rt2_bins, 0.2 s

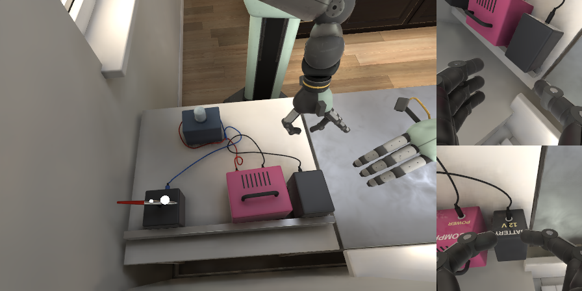R 580 88 919, 27 10 -96, -26 97 3, 24, tips 0 -22 129, 23 103 129, 0 20 131, -23 103 129. L 710 205 999, 28 -58 -76, -48 61 -64, 60, tips 0 40 145, 23 -38 146, 0 -38 147, -23 -38 147. Base. Camera 940 -75 1470, -46 -12 -88, -15 99 -6

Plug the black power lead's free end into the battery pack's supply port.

1 128 128 128 128 128 128 206 128 128 128 128 128 128 128 128 128 128 128 128 128 128 128 128 128 128 134 128 128 128 128 128 128 128 128 128 128 128 128 128 128 128
